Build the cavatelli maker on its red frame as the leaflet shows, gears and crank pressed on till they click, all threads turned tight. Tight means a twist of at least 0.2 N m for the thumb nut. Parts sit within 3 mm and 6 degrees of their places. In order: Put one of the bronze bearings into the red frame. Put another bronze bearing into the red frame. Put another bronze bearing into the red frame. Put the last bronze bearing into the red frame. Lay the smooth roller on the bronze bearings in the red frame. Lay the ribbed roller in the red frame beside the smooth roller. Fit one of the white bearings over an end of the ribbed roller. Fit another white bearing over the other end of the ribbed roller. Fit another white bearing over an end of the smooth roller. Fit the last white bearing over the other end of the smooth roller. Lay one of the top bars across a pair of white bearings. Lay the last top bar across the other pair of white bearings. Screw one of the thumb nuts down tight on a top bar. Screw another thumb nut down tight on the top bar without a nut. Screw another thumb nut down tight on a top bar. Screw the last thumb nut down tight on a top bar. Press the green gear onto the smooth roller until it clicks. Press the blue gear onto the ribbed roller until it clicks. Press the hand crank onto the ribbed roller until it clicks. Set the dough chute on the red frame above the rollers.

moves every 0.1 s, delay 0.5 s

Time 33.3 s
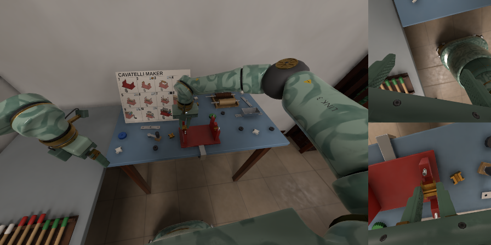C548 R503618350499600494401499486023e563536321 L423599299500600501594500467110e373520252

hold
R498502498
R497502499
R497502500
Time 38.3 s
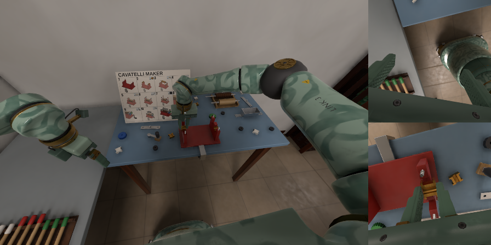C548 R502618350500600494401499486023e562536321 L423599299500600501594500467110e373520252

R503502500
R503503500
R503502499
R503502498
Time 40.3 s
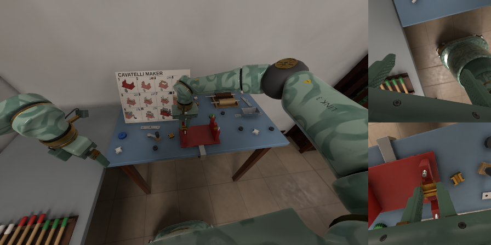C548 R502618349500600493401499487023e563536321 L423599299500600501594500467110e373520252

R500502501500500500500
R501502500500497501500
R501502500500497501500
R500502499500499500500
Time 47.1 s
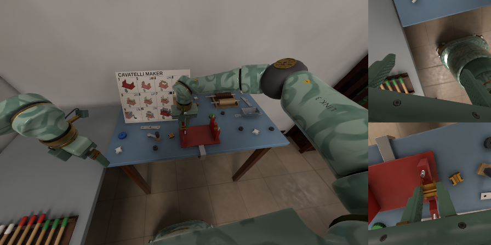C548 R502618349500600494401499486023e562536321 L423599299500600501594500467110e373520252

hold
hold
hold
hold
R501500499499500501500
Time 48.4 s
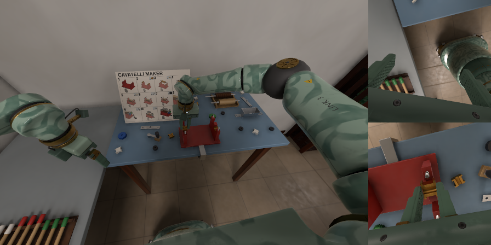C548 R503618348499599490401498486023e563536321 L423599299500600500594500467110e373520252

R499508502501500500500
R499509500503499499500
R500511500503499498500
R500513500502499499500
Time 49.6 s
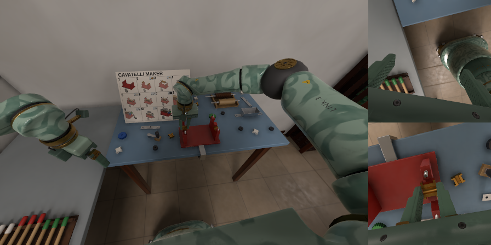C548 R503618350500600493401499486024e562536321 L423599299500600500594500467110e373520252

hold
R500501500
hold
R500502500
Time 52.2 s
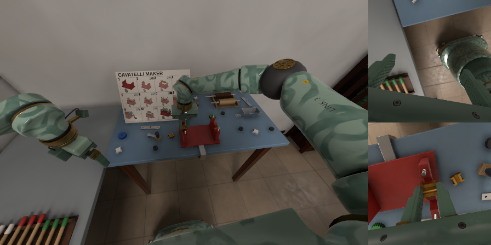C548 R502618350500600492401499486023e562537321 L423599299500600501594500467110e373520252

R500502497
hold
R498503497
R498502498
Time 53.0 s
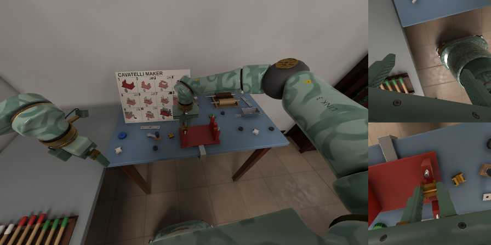C548 R503618349500600493401499486023e563536321 L423599299500600500594500467110e373520252

hold
R500503501
R500503502
R501502503
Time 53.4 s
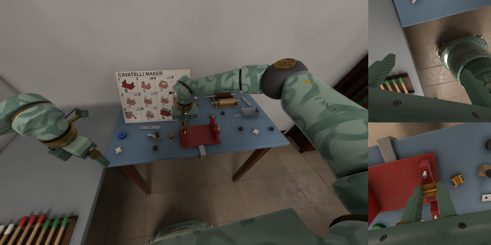C548 R502618349500600493401499486023e562536321 L423599299500600501594500467110e373520252

hold
R502503503
hold
R503502501
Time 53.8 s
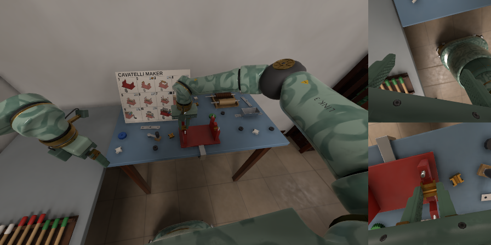C548 R502618349500600493401499486023e561537321 L423599299500600501594500467110e373520252

R504503501
hold
R503502499
hold
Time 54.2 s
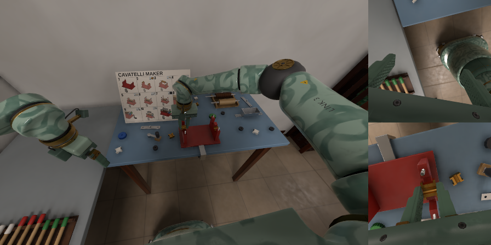C548 R502618350500600492401499486023e561537321 L423599299500600501594500467110e373520252

R503503499
R503503498
R503502497
hold
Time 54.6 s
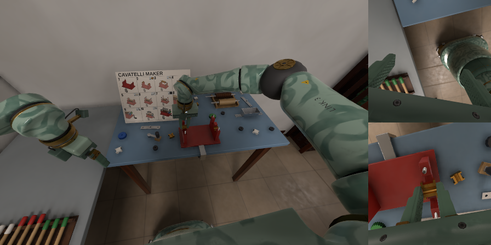C548 R503618351500600493401499486023e562537321 L423599299500600501594500467110e373520252

R501502498
R501503497
hold
R500502497
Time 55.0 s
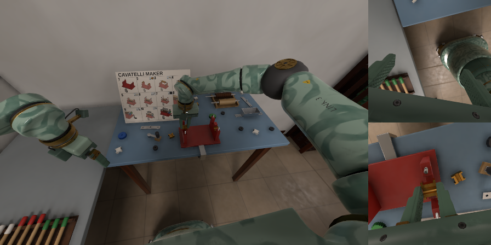C548 R503618350500600493401499485023e563536321 L423599299500600501594500467110e373520252

R500502497
R499502496
hold
R499502498
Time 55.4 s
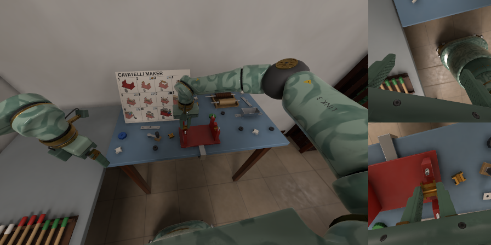C548 R504618350500600493401499486023e563536321 L423599299500600501594500467110e373520252

R500502499
R500503499
hold
R500502499
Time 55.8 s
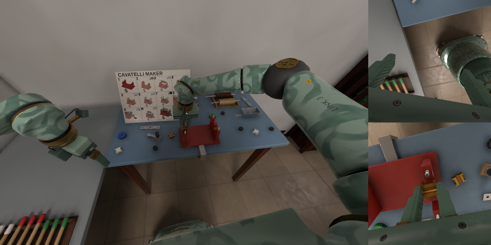C548 R503618349500600493401499486023e563536321 L423599299500600500594500467110e373520252

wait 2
R498502499
R497502498
hold
R498503499
hold
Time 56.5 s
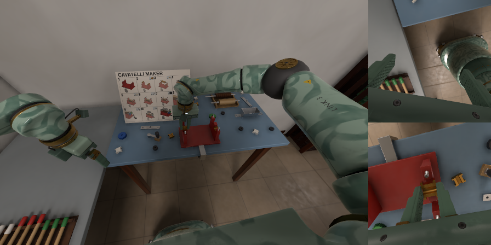C548 R503618349500600493401499486023e563536321 L423599299500600500594500467110e373520252

R498502500
hold
R498502501
R499503501
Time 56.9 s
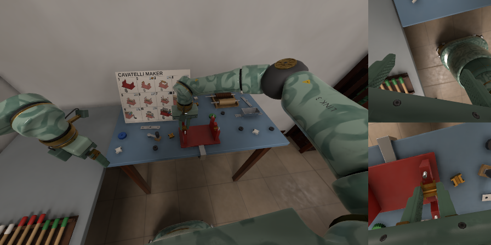C548 R503618349500600493401499486023e562536321 L423599299500600501594500467110e373520252

R500502502
hold
R501503502
R501503502
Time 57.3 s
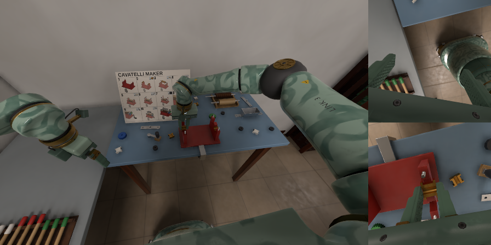C548 R502618349500600493401499486023e562536321 L423599299500600501594500467110e373520252

R502502503
R502502503
R503503503
R503503501
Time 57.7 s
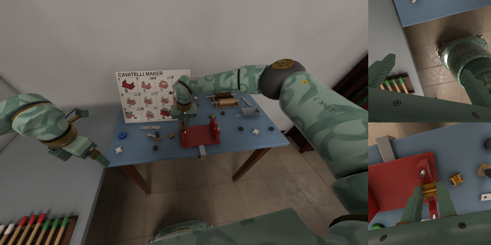C548 R502618349500600492401499486023e561537321 L423599299500600501594500467110e373520252

R503503500
R503502499
R504502499
hold
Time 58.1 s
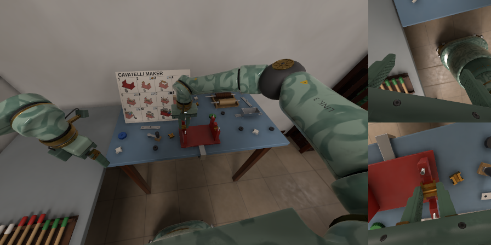C548 R502618350500600492401499486023e561537321 L423599299500600501594500467110e373520252

R503503499
R502503498
hold
R502502497
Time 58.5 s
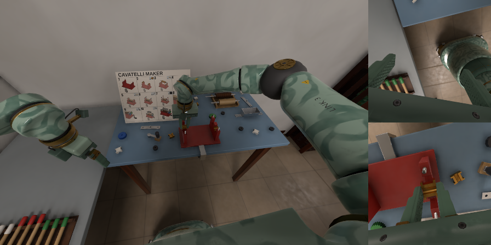C548 R503618350500600493401499486023e562537321 L423599299500600500594500467110e373520252

R502502497
R502503497
R501502497
hold
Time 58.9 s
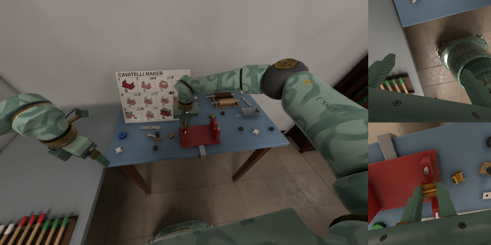C548 R503618350500600493401499485023e563537321 L423599299500600501594500467110e373520252

R500503498
hold
R500502499
hold
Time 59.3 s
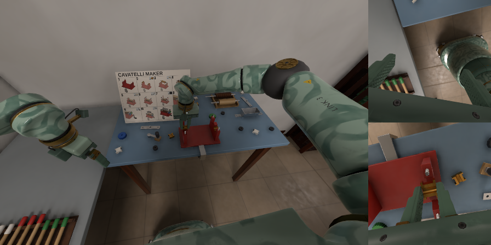C548 R504618350500600493401499486023e563536321 L423599299500600501594500467110e373520252

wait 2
R499502499
R498503498
R497502498
hold
R498502499
R498502501
R499503501
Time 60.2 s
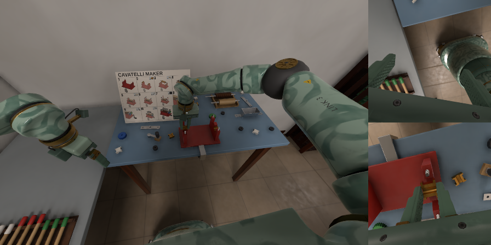C548 R503618349500600493401499486023e563536321 L423599299500600501594500467110e373520252

R501502501500501500500
R501502501500502500500
hold
R502503501500499500500
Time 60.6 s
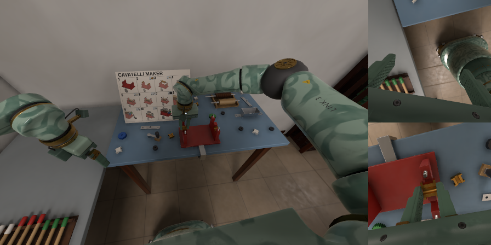C548 R503618349500600493401499486023e562536321 L423599299500600501594500467110e373520252

R502503501500496500500
R502502500
R502503500500501499500
R502503500500503499500
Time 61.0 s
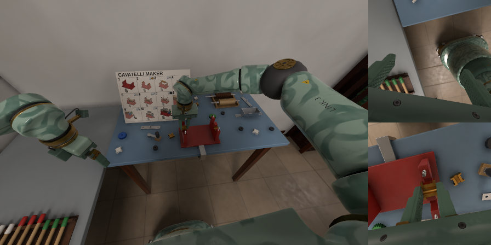C548 R502618349500600492401499487023e562537321 L423599299500600501594500467110e373520252

R502502499500503500500
R502502499500500500500
R501503499500497500500
R501503499500497499500
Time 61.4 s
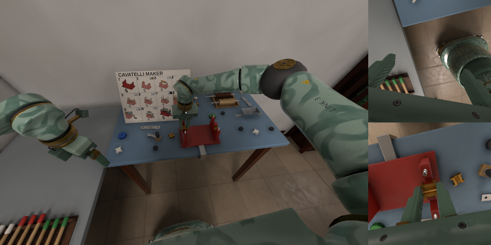C548 R503618350500600492401499484023e562537321 L423599299500600501594500467110e373520252

R501502499500499500500
R500502499500503500500
R499502498499504500500
R499503499499501500500
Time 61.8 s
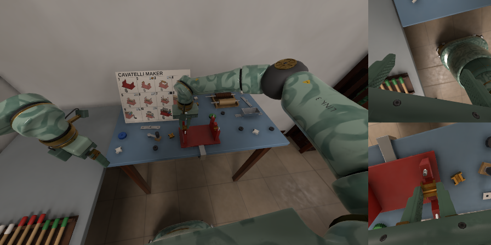C548 R503618350500600493401499487023e562536321 L423599299500600500594500467110e373520252

R499502499500497500500
R499502499500496500500
R499502500500498500500
R499503500500502500500
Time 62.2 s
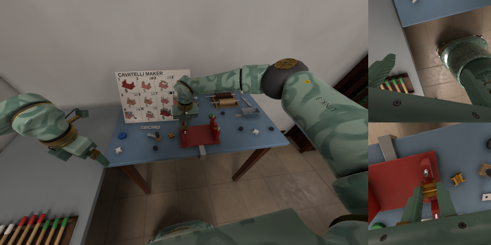C548 R503618349500600493401499486023e562536321 L423599299500600500594500467110e373520252

R499502501500504500500
hold
R501502501500498500500
R502503501500496500500
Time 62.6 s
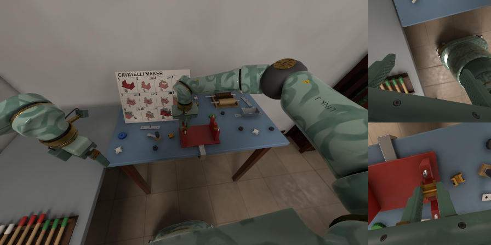C548 R503618349501600493401499484023e562536321 L423599299500600501594500467110e373520252

hold
R502502499500501500500
R503502499500503500500
R503503499500503500500
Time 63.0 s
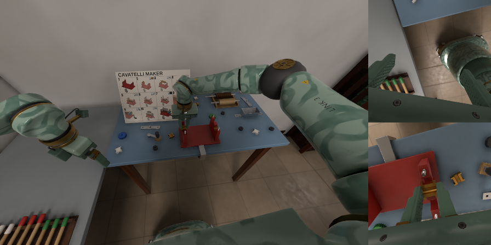C548 R502618350500600492401499488023e562537321 L423599299500600501594500467110e373520252

R502502499500500500500
R502502498500497500500
R501502497500497499500
R500503497499500499500
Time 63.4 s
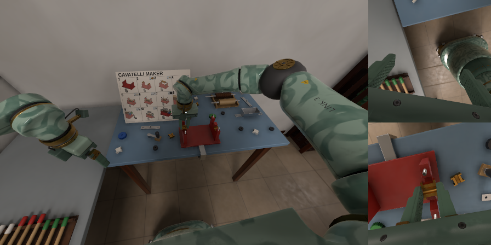C548 R503618350500600492401499485023e562537321 L423599299500600501594500467110e373520252

R499502498499503500500
R498502499499503500500
R498502499500500500500
R497502500500497500500
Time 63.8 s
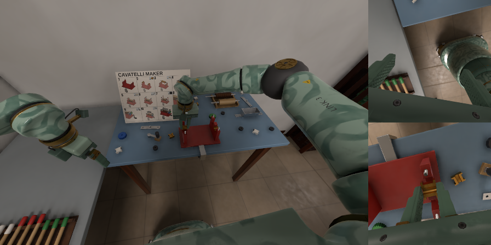C548 R503618350500600493401499485023e563536321 L423599299500600500594500467110e373520252

R498503500500497500500
R500502501
R500503501500502500500
R501502502500504500500
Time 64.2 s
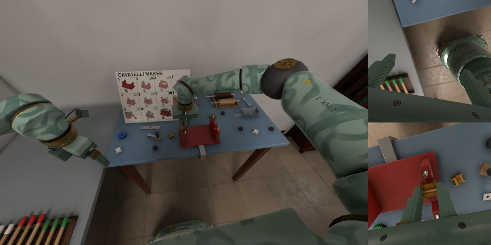C548 R503618349500600492401499487023e562536321 L423599299500600501594500467110e372520252

R502502502500502500500
R503503502500498500500
R503503501500496500500
R503502500
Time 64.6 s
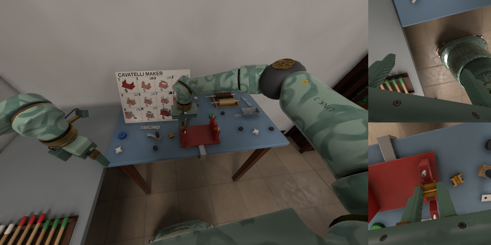C548 R502618349501600493401499484023e561536321 L423599299500600501594500467110e373520252

R503502500500502500500
R503503500500504500500
R503503498
R502502498500499499500
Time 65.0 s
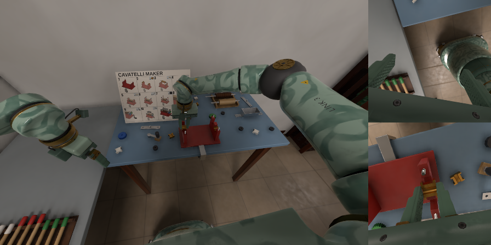C548 R502618350500600492401499486023e562537321 L423599299500600501594500467110e373520252

R501502497500497499500
R501503497500497500500
R500503497499500500500
R500502497499503500500
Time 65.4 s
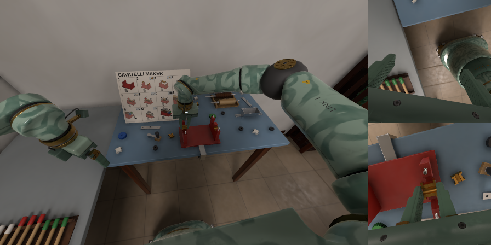C548 R503618350500600492401499487023e562537321 L423599299500600501594500467110e373520252

R499502497499503500500
R499502497499500500500
R498502498500497500500
R498502499500497500500
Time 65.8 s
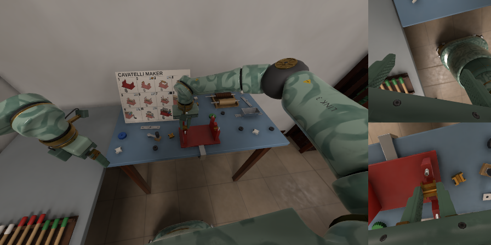C548 R503618350500600493401499484023e563536321 L423599299500600500594500467110e373520252

R499502499500500500500
R499502500499503500500
R498502500499503500500
R498503501500501500500
